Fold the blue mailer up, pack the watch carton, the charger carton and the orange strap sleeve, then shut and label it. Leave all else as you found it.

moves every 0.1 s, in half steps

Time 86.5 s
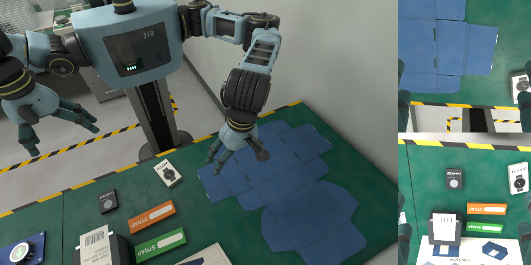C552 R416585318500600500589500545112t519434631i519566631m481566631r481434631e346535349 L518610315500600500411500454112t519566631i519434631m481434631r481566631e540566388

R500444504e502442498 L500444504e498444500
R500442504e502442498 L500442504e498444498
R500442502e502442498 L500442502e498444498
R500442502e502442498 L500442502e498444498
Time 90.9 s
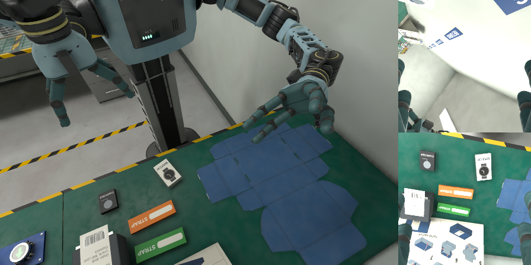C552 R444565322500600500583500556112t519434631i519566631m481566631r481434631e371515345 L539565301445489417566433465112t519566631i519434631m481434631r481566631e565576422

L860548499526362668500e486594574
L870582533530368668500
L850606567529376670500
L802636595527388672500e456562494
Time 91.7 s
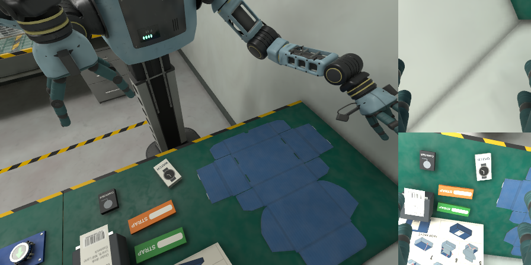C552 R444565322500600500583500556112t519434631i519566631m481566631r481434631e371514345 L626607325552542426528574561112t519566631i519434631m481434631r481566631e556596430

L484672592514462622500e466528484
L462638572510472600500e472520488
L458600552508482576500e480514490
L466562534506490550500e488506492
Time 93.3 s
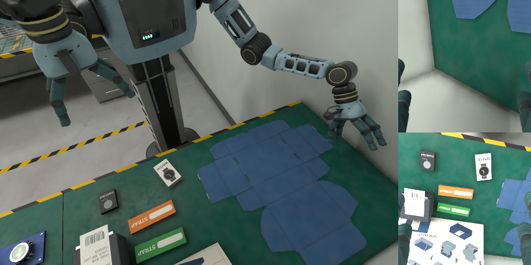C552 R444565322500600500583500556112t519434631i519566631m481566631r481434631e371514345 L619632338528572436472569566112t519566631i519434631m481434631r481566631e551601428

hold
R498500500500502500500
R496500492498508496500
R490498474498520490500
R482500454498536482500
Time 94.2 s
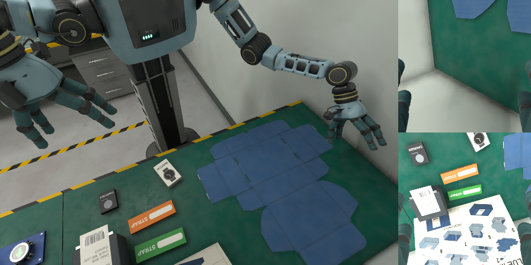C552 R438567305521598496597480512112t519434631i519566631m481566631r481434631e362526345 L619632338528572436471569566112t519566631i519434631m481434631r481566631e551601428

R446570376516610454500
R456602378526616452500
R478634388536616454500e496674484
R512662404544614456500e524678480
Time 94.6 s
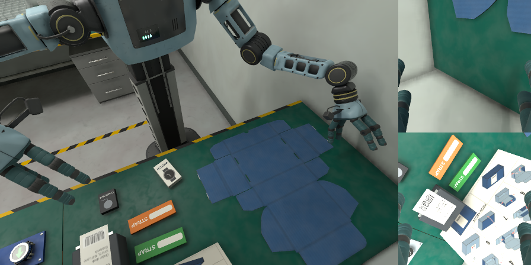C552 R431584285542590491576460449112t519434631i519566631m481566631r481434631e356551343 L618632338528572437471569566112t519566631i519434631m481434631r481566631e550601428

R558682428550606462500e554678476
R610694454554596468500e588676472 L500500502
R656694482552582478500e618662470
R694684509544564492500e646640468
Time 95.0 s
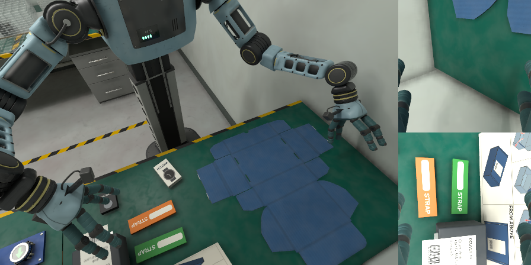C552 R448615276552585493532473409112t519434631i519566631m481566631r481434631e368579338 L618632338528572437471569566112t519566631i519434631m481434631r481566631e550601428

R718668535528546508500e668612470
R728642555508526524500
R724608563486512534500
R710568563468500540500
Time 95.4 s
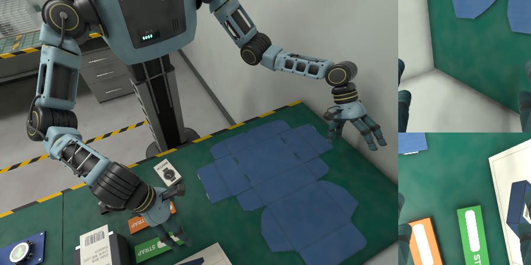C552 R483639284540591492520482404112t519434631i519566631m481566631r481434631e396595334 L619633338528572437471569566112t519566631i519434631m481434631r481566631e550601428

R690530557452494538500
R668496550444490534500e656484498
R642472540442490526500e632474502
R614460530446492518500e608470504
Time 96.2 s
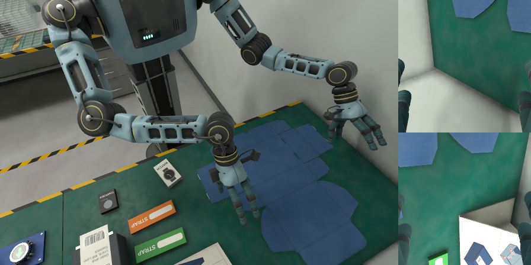C552 R519634293521585452534448422112t519434631i519566631m481566631r481434631e432591334 L619633338528572437471569566112t519566631i519434631m481434631r481566631e550601428

R502496502
hold
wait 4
R494498502
hold
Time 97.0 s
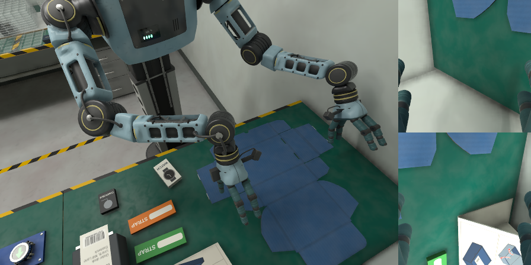C552 R520634293521585452534447422112t519434631i519566631m481566631r481434631e433591334 L619633338528572437471569566112t519566631i519434631m481434631r481566631e550601428

R494498502
hold
hold
R496542500t500503500i500497500m500497500r500503500 L498542502t500497500i500504500m500504500r500497500
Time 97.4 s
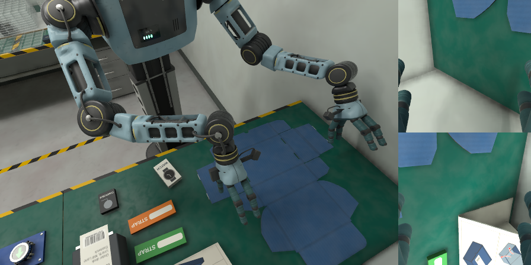C552 R519634293521585452534447422112t519434631i519566631m481566631r481434631e432591334 L619633338528572437471569566112t519566631i519434631m481434631r481566631e550601428

R496584500t500512500i500488500m500488500r500512500 L496584500t500488500i500512500m500512500r500488500
R496602502t500512500 L496602500t500488500i500512500m500512500
R498590502t500511500i500489500m500489500r500511500 L496588500t500489500i500511500m500511500r500489500
R498558502t500511500i500490500m500490500r500511500 L496556502t500489500i500511500m500511500r500489500
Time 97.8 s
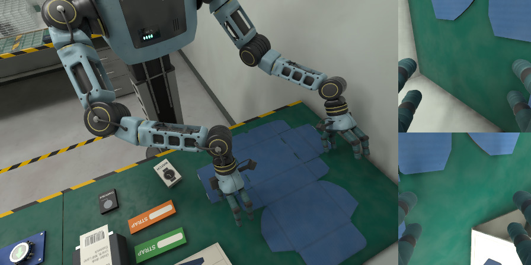C552 R519649293521585452534447422090t519447631i519554631m481554631r481446631e433595338 L619648338528572436471569566090t519553631i519447631m481447631r481554631e549602427

Rt500511500i500489500m500489500r500511500 L496528504t500489500i500511500m500511500r500489500
Rt500511500i500489500m500489500r500511500 Lt500489500i500511500m500511500r500489500
Rt500504500i500489500m500490500r500510500 L496500502t500496500i500510500m500510500r500490500
Rt500504500i500496500m500496500r500504500 Lt500496500i500504500m500504500r500496500
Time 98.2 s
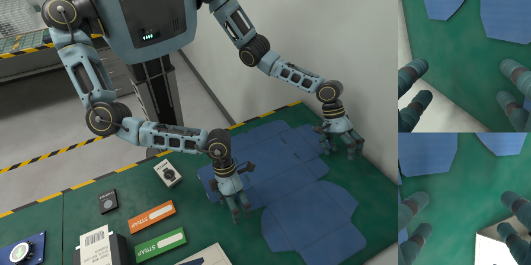C552 R519651293521585452534447422068t519458631i519542632m481542632r481458632e433596339 L619650338528572437471569566068t519542631i519458631m481458631r481542631e549602427

Rt500503500i500496500m500496500r500504500 Lt500497500i500504500m500504500r500496500
Rt500504500i500496500m500496500r500504500 Lt500496500i500504500m500504500r500496500
Rt500511499i500484498m500483498r500517498 Lt500489499i500516498m500516498r500484498
Rt500503499i500495499m500495499r500505499 L496496500t500497499i500505499m500505499r500495499
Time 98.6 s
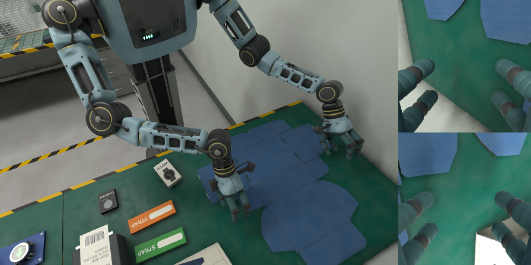C552 R519651293521585452534447422053t519465631i519534631m481534631r481467631e433596339 L619650338528572437471569566052t519535631i519466631m481466631r481534631e549602427

Rt500499500i500502500m500502500r500498500 Lt500501500i500498500m500498500r500502500
hold
hold
hold
Rt500499500 Lt500501500
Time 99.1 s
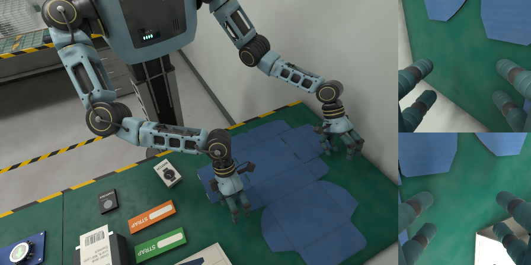C552 R519651293521585452534447422061t519462631i519538631m481539631r481462631e433596339 L619650338528572437471569566061t519538631i519462631m481462631r481539631e549602427

hold
R498502502
R498506500
R498510500
R498512498
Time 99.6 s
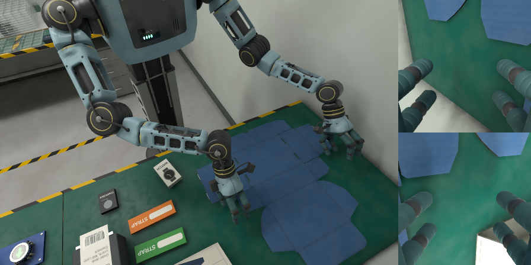C552 R519652293521585452534447422061t519461631i519538631m481539631r481462631e434596339 L619650338528572437471569566061t519539631i519462631m481462631r481539631e549602427

R498512498
R496512498
R496512500
R496514500
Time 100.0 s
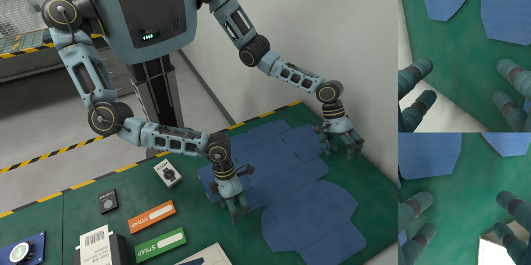C552 R519655292521585452534447422061t519461631i519538631m481539631r481461631e434596339 L619650338528572437471569566061t519539631i519462631m481462631r481539631e549602427

R498514502
R498514502
R498514502
R498514500
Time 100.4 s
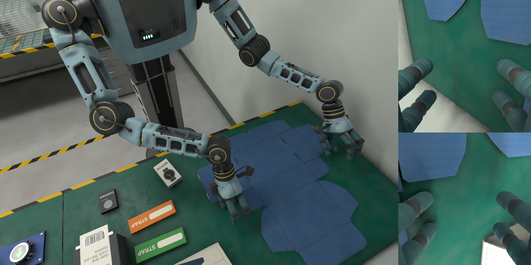C552 R519657292521585452534447422061t519462631i519538631m481539631r481462631e435597340 L618650338528572437471569566061t519539631i519462631m481462631r481539631e549602427

R498498500
hold
Rt500498500
Rr500498500
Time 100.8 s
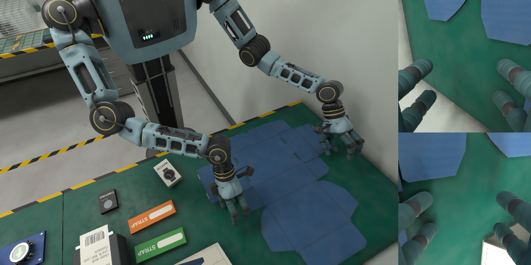C552 R519657292521585452534448422061t519461631i519538631m481539631r481462631e435597340 L619650338528572437471569566061t519539631i519462631m481462631r481539631e549602427

Rt500499500
hold
L496500502
L496516500
R496500502 L494530500
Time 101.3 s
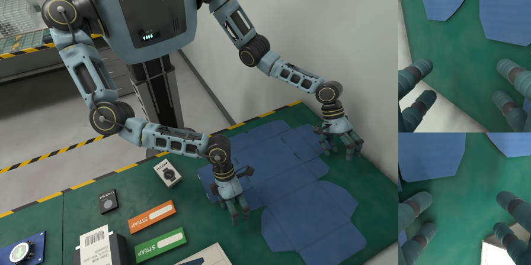C552 R519657292521585452534447422062t519461631i519538631m481539631r481461631e435597340 L618651338528572437471569566061t519539631i519462631m481462631r481539631e548602427

R498502508498502498500 L492534502
R498504516r500500499 L490528506
R496506522t501500500 L486516512
R494506526t500499500r500499500 L484508516
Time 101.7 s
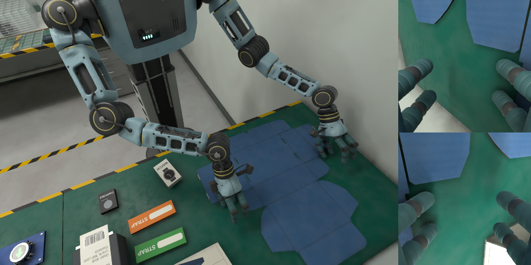C552 R519657294521584451533446422059t519464631i519539631m481539631r481463630e434598341 L617656339528572436471569566060t519538631i519462631m481462631r481538631e548602426

R492504526 L482504520502502500500
R490504526502502500500r500497501 L482502522
R482504530504502502500t500496501r500496501 L480502526506500502500t500502500
R474504534506500502500 L474504532510500504500t500503500
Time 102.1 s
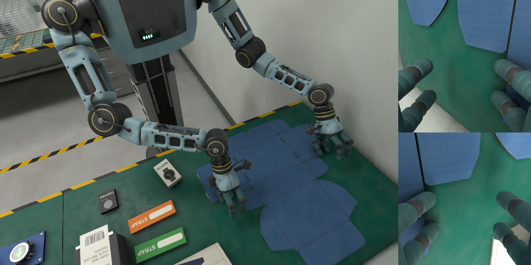C552 R518657298521585451533447422058t519465631i519539631m481539631r481465631e432599341 L615656342528573438471568567058t518536631i519462631m481462631r481537631e546605430

R464506546508500504500t500494500r500494500 L464504542516500508500t500504500r500503500
R456506556510500504500 L456504552518500508500t500505500
R448506562510500506500t500493500r500493500 L452506558522500510500r500504500
R446508564512500506500t500493500 L448506560522500510500t500505500
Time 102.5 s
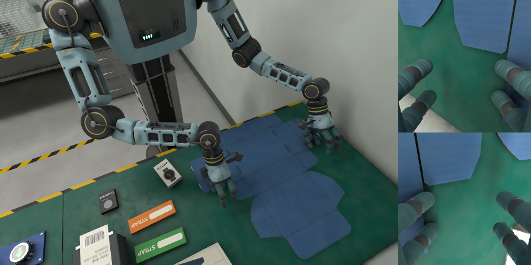C552 R511657307520587456534451419060t519463631i519539631m481539631r481463631e426602341 L608656350524580445468560573059t518537631i519462631m481462631r481538631e544609436

R446508566512500506500t500493500r500493500e454514502 L448508560524502510500t501505500
R446508566512502506500r500493500e456512502 L448508560524502510500t501506500r500504500
R446510566512502506500t500494500 L448508562524502512500
R446510566512500506500t500494500r500493500 L448510562524500512500
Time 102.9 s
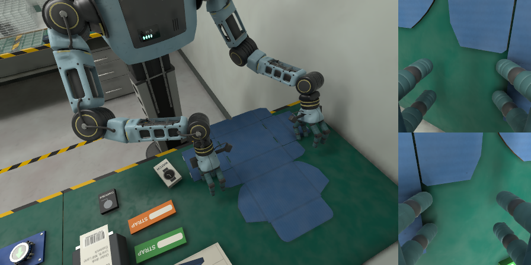C552 R503658317517591461535458416061t518461631i519539631m481539631r481462631e418604342 L600657360520587456466548581060t519538631i519461631m481461631r481538631e542612443

R446510568512500506500 L448510562524500512500
R448510566512500506500 L450510560522500510500t500505500
R456510556510500506500r500493500 L456510552518500508500
R466506540t500493500i500502500m500502500r500490500 L468506538514500506500t500508500i500498500m500498500r500507499
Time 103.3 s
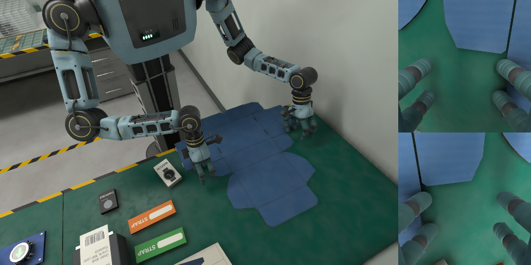C552 R496658327515593467536464414062t518461631i519539631m481539631r481462631e411606343 L593658369515593466464538585061t518538631i519461631m481461631r481538631e540613449

R478496520504502504500t501492500 L482496520
R486486506t500494500i500500499m500500499r500492500 L490482512506502502500t500512500i500494500m500494500r500511499
R492480500504506498500t500498500i500499500m500499500r500498500 L468462528504518492500t500525498i500483500m500483500r500519499
R496476498510514492500t500510500i500489499m500489499r500514500 L436448550504536482500t500523498r500514501
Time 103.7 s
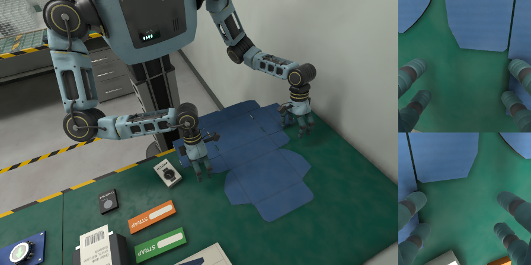C552 R494656328514594469535466413067t519456631i519539631m481539631r481455631e409607343 L590655372515594468468535588087t519556631i519452632m481452632r481552630e540614451

R502472500524536482500t500521498i500475496m500475496r500531496 L400446562504564466500t500512499r500509501
R510470498540560470500t500528495i500464490m500464490r500541490e494508512 L376456560506586454500t500498500i500494499m500494499
R520472494552576462500t500496500i500508500m500507500r500495500 L358470550508602446500t500493501
R526478486558584456500 L348482542508610444500e488460624
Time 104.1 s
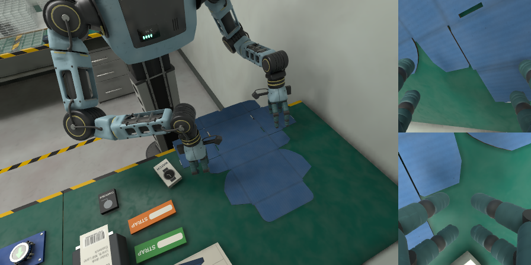C552 R496652328522596484500484401030t519473630i519519628m481519628r481481629e408608345 L571648381523590463520533592099t519559630i519444631m481444631r481558631e536612471

R528482482558586456500 L342496540508612444500t500497501
R528486478558586456500 L340506540508612444500
R526490478558586456500 L338522542508612442500
R524492476558586454500 L348532542508606446500
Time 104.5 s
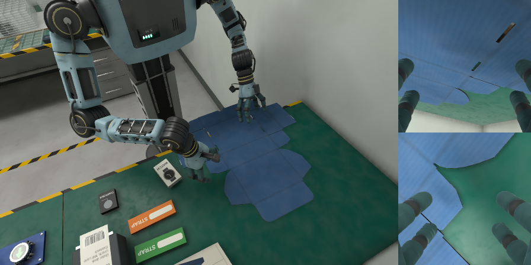C552 R501650325542591501454522414061t519461631i519538631m481538631r481462631e408612351 L546650387525584452578512562097t519557631i519443631m481443631r481557631e536604488

R520494472558586454500 L388528532506578462500
R516496468558588454500 L436516518502544480500
R510498466556588456500
R506500466556588456500e496528570
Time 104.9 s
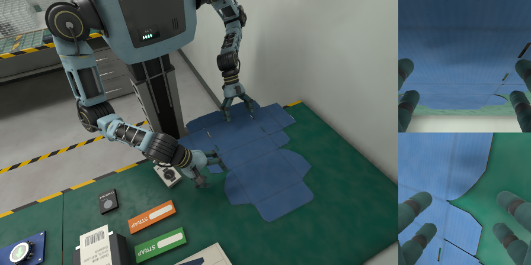C552 R505648320564577502431559457062t519461631i519539631m481538631r481461631e408616360 L535652390523582447592500540097t519557631i519443631m481443631r481557631e537599493

R502502468556586456500e498526576
R498504470554582458500e504522576
R496504478540560468500
hold
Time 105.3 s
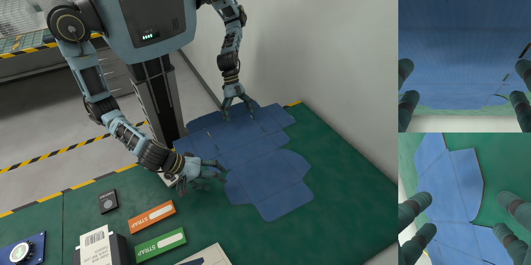C552 R505649315578562492438578505062t519461631i519539631m481538631r481461631e408620372 L535652390522582447592500539097t519557631i519443631m481443631r481557631e537599494

R498502496
hold
hold
hold
hold
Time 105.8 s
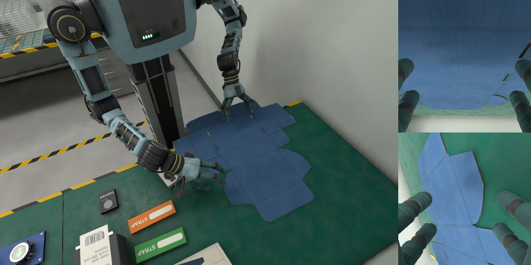C552 R505649314579561491440579508062t519461631i519539631m481538631r481461631e408620374 L535652390522582447592500539097t519557631i519443631m481443631r481557631e537599494

hold
R500498502 L500500502
R502498502
hold
hold
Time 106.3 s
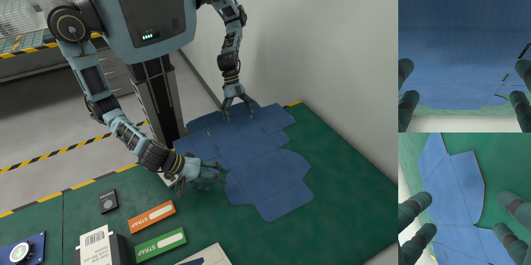C552 R506649314579561491440579508062t519461631i519539631m481538631r481461631e408620374 L535652390522582447592500539097t519557631i519443631m481443631r481557631e538599494

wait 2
R498500500 L498502502
R498502500e500494502 Le496496498
Re500484502 Le494490498
Re500474504 L498500500e490482496
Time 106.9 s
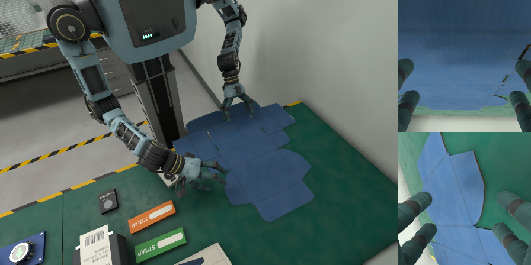C552 R506649314579561491440579508062t519461631i519539631m481538631r481461631e408620374 L535653390522582447592500539097t519557631i519443631m481443631r481557631e537598494

Re502464504 Le488474496
Re502458504 Le488468496
R498500502e502452504 Le486464494
Re504448502 Le486462494
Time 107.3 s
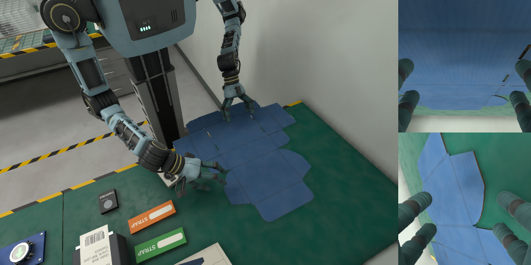C552 R506649314579561491440580508062t519461631i519539631m481538631r481461631e409613374 L535653390522582447592500539097t519557631i519443631m481443631r481557631e535594493

Re504448502 Le486460494
Re506448500 Le486462492
R498498502e506452498 L498498502e486466492
Re506458498 Le488470492
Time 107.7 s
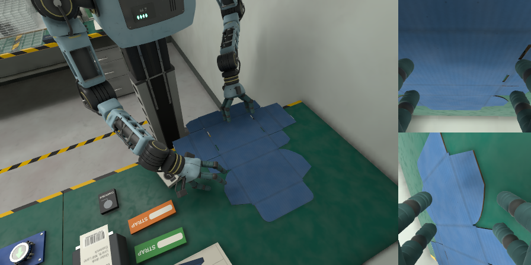C552 R506649314579561491440580508062t519461631i519539631m481538631r481461631e410605374 L535653390522582447592500539097t519557631i519443631m481443631r481557631e533587492

Re506466498 Le492474494
R498496500
hold
R498498500
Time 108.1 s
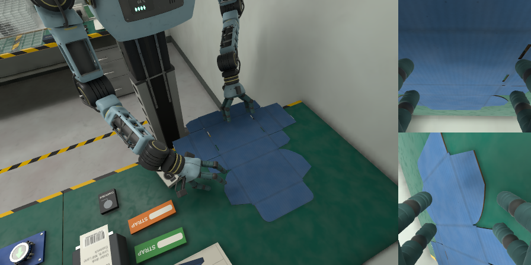C552 R506649314579561491440580508062t519461631i519539631m481538631r481461631e410601374 L535653390522582447592500539097t519557631i519443631m481443631r481557631e532584491

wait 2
Re496494496
Re486490484
Re476488472
hold
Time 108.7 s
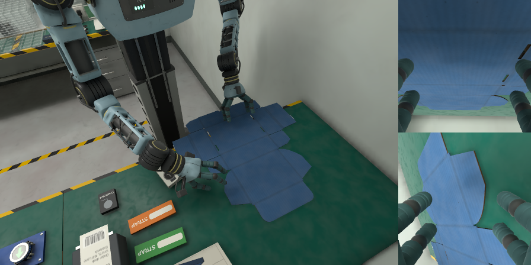C552 R506649314579561491440579508062t519461631i519539631m481538631r481461631e409600372 L535653390522582447592500539097t519557631i519443631m481443631r481557631e532584491

hold
hold
hold
hold
R506504500 L496518510
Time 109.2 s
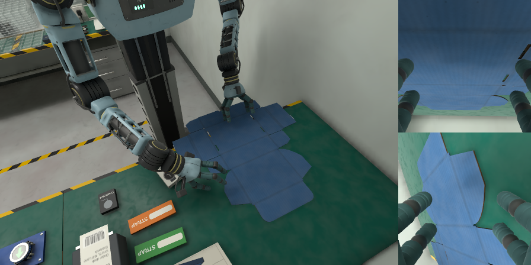C552 R506649314579561491440579508062t519461631i519539631m481538631r481461631e407599370 L535653390522582447592500539097t519557631i519443631m481443631r481557631e532584491

R514510500 L494538516
R520514498 L494544516
R522516498 L496536510
R522516498 L498522504
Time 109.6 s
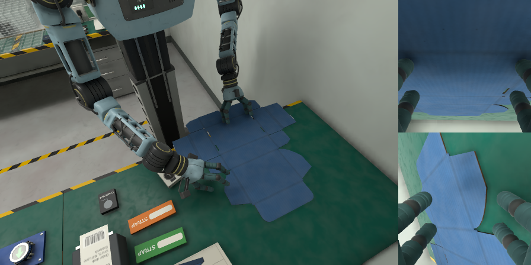C552 R509651314579561491440579508062t519461631i519539631m481538631r481461631e410599369 L535659392522582447592500539097t518557631i519443631m481443631r481557631e530584491

R524516496
R538510492
R552504488
R564500486
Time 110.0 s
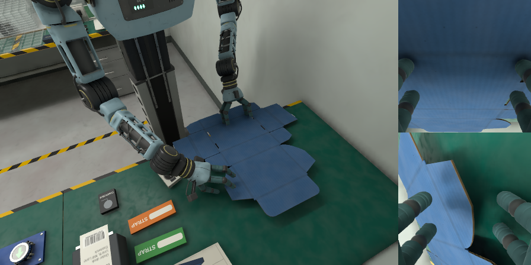C552 R514653313579560491440580508062t519461631i519539631m481538631r481461631e416598367 L535660392523582447592500539097t518557631i519443631m481443631r481557631e529585491

R570500484
R572498482 L500500502500500500500
R568498484 L500496500498500500500
R548498488 L504480488486500494500t501501500i500500501
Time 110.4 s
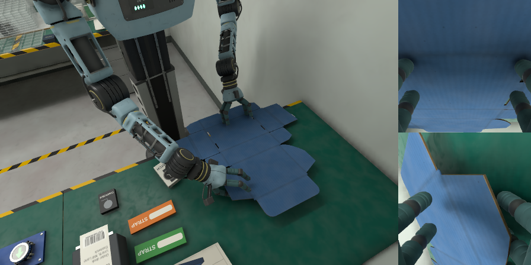C552 R526653310579560491440580508062t519461631i519539631m481538631r481461631e428594362 L535660392523582447592500539097t518557631i519443631m481443631r481557631e529585491

L510464474470500488500
L518472458458500482500
Rm500501501 L518492452454500480500
R496500500 L512514462466500484500
